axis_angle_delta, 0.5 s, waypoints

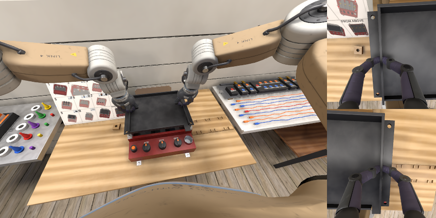R 473 -178 1010, 26 0 -96, 0 -100 0, 0, tips 0 -8 144, 0 7 145. L 472 106 1010, 26 0 -97, 0 -100 0, 0, tips 0 7 145, 0 -8 146. Base. Camera 96 -13 1456, 63 -10 -77, -15 -99 0

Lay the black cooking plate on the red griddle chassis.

right position: -0.1 -0.7 -1.0; rotation: 0.67 0.20 0.71 0.1; thumb: 0.0 3.6 -2.8; index: 0.0 -5.0 -5.0
left position: 0.0 -0.6 -1.0; rotation: -0.91 0.03 -0.42 0.1; thumb: 0.0 -3.7 -3.0; index: 0.0 5.2 -5.2
base: 0.0 0.0 0.0
